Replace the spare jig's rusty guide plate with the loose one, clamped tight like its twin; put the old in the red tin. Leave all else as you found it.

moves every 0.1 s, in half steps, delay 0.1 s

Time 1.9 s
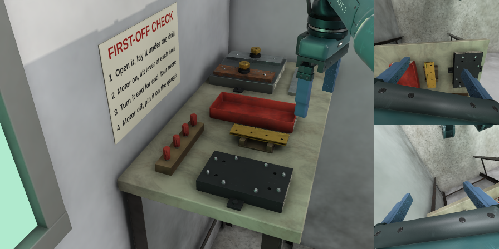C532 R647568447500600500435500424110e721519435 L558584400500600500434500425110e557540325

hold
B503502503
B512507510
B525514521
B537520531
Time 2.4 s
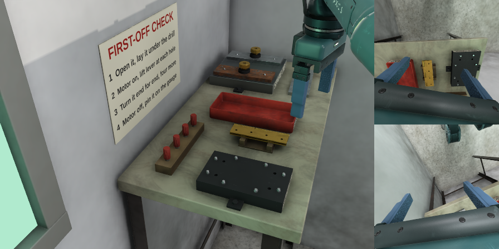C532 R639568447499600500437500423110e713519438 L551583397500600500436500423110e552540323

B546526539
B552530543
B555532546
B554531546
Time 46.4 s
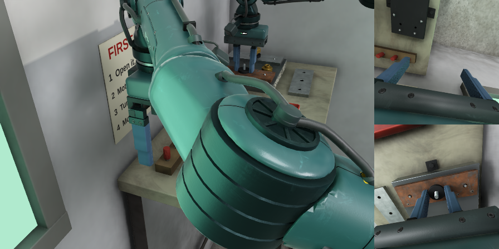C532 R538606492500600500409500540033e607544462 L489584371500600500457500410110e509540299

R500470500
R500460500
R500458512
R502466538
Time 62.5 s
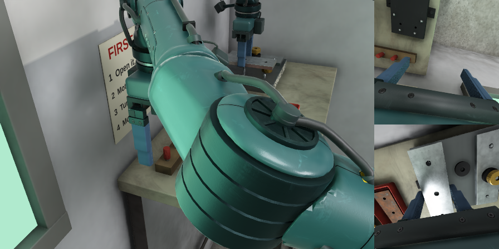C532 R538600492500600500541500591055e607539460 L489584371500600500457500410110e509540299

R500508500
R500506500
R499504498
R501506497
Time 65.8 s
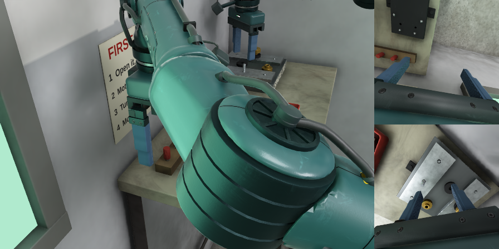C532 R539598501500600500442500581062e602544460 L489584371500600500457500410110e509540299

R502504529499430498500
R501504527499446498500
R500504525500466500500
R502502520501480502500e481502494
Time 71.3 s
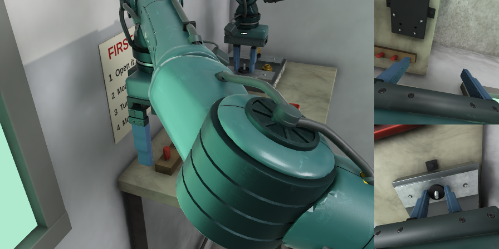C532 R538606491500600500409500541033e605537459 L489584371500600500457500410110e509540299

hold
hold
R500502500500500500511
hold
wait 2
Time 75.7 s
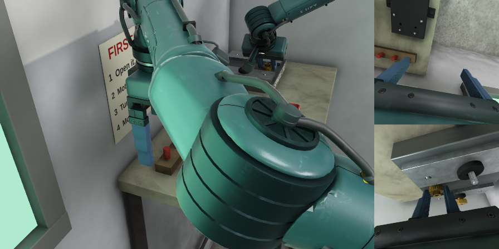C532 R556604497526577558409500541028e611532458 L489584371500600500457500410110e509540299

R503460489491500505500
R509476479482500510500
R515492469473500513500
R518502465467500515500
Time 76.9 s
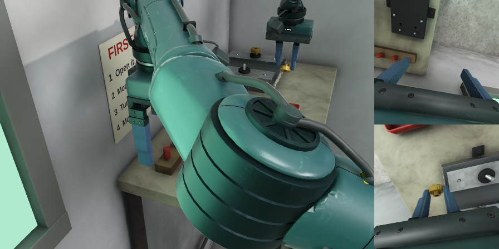C532 R566600478500600499409500541028e640544464 L489584371500600500457500410110e509540299

R518504463466500516500
R518504463465500515500
R516502462465500515500
R516502462465500515500
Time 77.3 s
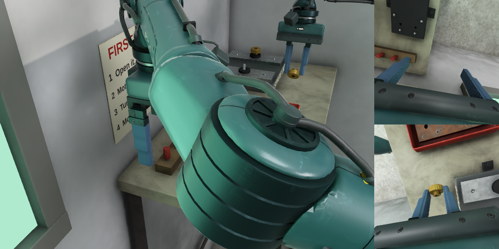C532 R569601470488596474409500541028e648554465 L489584371500600500457500410110e509540299

R515506465464500517500
R513512470464500517500
R510518481465500515500
R506526490465500515500
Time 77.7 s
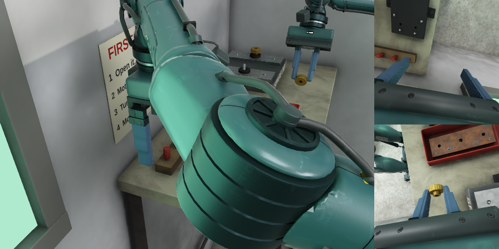C532 R572603464478584450409500541028e654565465 L489584371500600500457500410110e509540299

R501530497467500515500
R500530500471500514500
R500528500476500511500
R500530500481502508500
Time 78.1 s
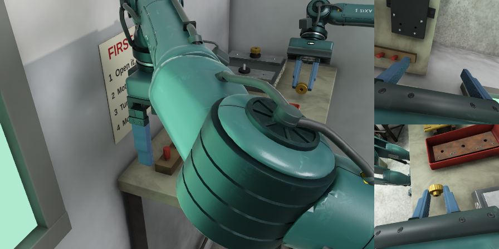C532 R572609464470569434409500541028e655568464 L489584371500600500457500410110e509540299

R501530502489500504500
R501524502495500503500
R500514500
R502508499
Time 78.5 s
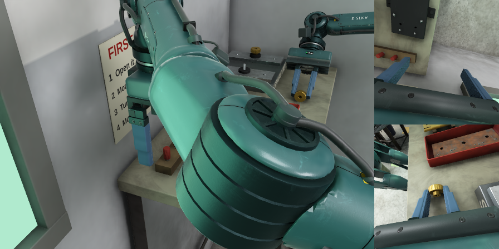C532 R572614464468564430409500541028e654567465 L489584371500600500457500410110e509540299

hold
hold
R500502500501500497513
hold
R500500500509500495500
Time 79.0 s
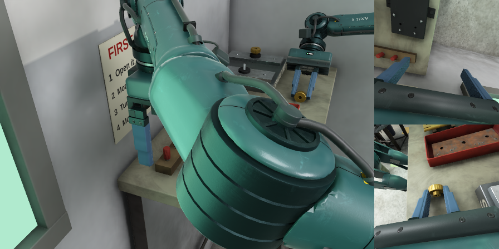C532 R572614464468564430409500541033e654567465 L489584371500600500457500410110e509540299

R500498500517500493500
R500496500522500490500
R500496500527500487500
R500496500531500485500
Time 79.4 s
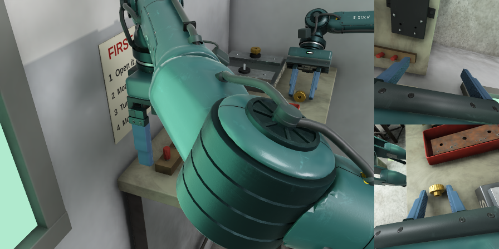C532 R573614464472574439409500541041e655568464 L489584371500600500457500410110e509540299

R500496500534500484500
R500496500535500485500
R500498500535498485500
R500500500534498484500
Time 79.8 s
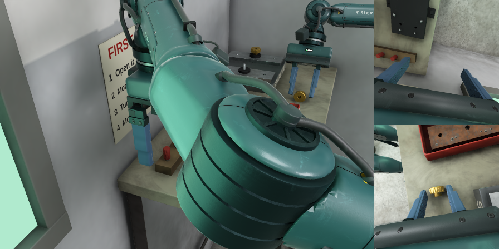C532 R572613464481589459409499541041e655566464 L489584371500600500457500410110e509540300

R500500500534500484500
R500500500534500484500e484476504
R500500500534500484500
R500500500534500484500
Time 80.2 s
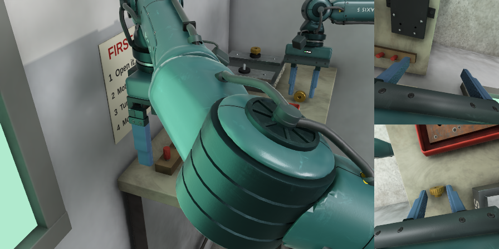C532 R573613464492598483409500541041e651560465 L489584371500600500457500410110e509539299

R500500500535500485500
R500500500535500485500
R500500500534500484500
R501500502534500484500
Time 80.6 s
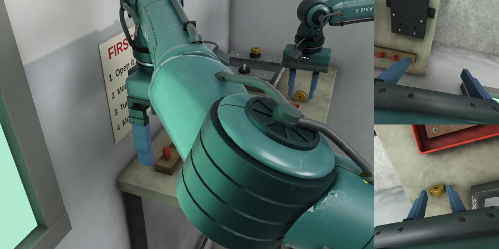C532 R572613464503600509409500541041e644550465 L489584371500600500457500410110e509540299

R501500502534500484500
R500500500534500484500
R500500500534500484500
R500502500534500486500
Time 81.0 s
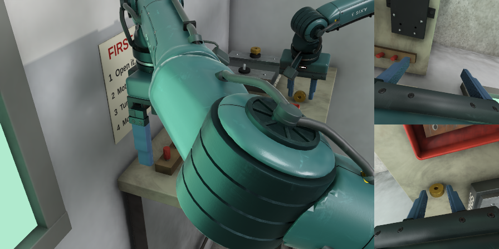C532 R572613464515593534409500541041e632540463 L489584371500600500457500410110e509540299

R500504500532500487500
R502504499527500487500
R502502499523500488500
R500502500516500491500
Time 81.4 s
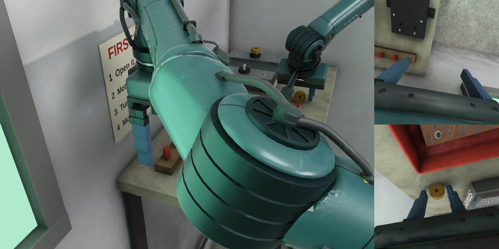C532 R573614464523582553409500541041e620533460 L489584371500600500457500410110e509540299

R500502500511500494500
R500500500506500499500
hold
R500500500500500500500
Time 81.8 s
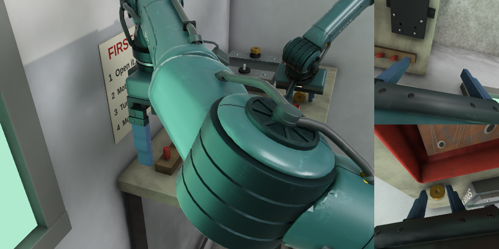C532 R573614464526577559409499541041e616532459 L489584371500600500457500410110e509540299

hold
R500500500500500500460
hold
hold
hold
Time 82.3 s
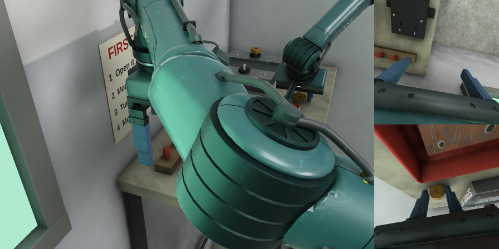C532 R573614464526577559409500541029e616532459 L489584371500600500457500410110e509540299

hold
hold
hold
R500498500492500502500
R498496501485500506500
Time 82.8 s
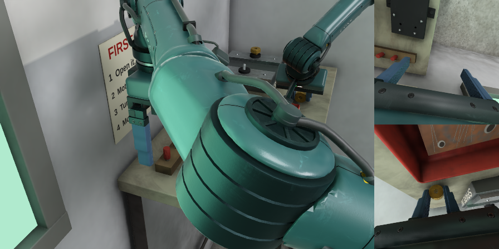C532 R573614464526578557409500541028e617533459 L489584371500600500457500410110e509540299

R498492501479500511500
R500490500474500512500
R500492500469500515500
R500494500466500516500
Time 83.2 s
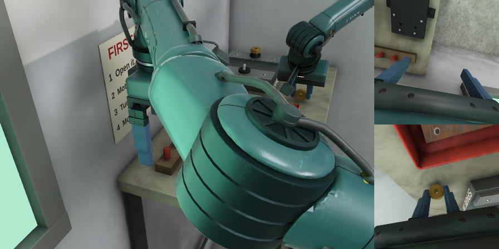C532 R572612464519589542409500541028e629537462 L489584371500600500457500410110e509540299

R500496500466500516500
R500498500465500515500
R499500498465500515500
R500500500466500516500
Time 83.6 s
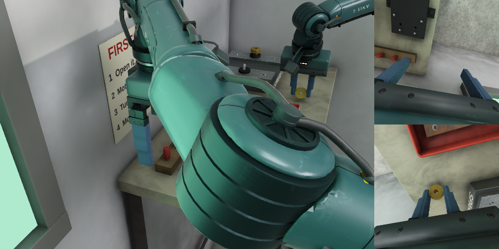C532 R572612464508598517409500541028e642546464 L489584371500600500457500410110e509540299

R500500500466500516500
R500500500466500516500
R500500500465500515500
R500500500465500515500
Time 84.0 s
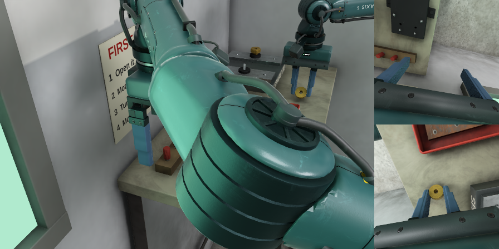C532 R572612464496600492409500541028e650556465 L489584371500600500457500410110e509540299

R500500500466500516500
R500500500464500517500
R500500500464500517500
R500500500465500515500
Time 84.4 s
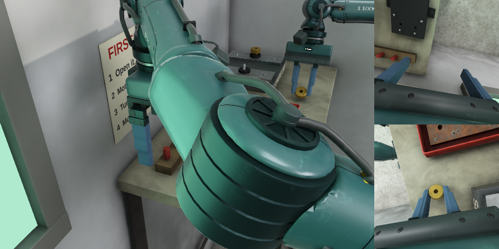C532 R572612464484593466409499541028e654565465 L489584371500600500457500410110e509540299

R500502500465500515500
R500502500466500516500
R500504500467502515500
R502506499468500513500
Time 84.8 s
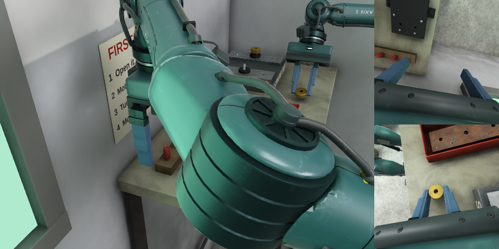C532 R572612464475579445409499541028e655568464 L489584371500600500457500410110e509540299

R500510500473500513500
R500510500478500510500
R500508500483500507500
R500506500489500506500
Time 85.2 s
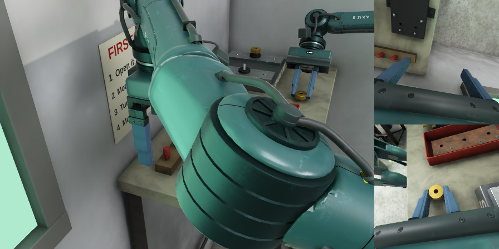C532 R573614464469566432409500541028e654567465 L489584371500600500457500410110e509540299

hold
R500502500498500501500
hold
hold
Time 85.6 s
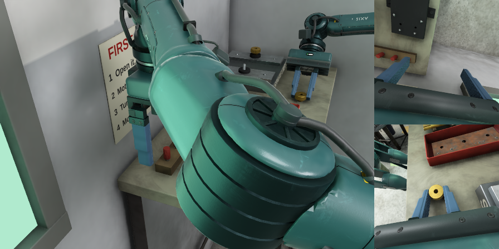C532 R572614464468564430409500541028e654566465 L489584371500600500457500410110e509540299

R500500500500500500514
hold
hold
hold
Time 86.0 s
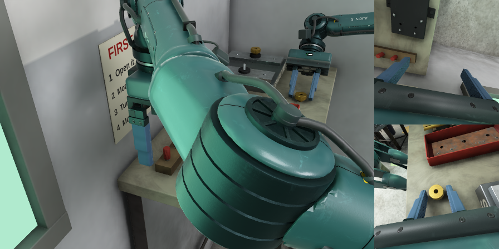C532 R572614464469564430409500541042e654566465 L489584371500600500457500410110e509540299

R500500500502500499500
R500500500507500496500
R500498500514500492500
R500498500522500490500
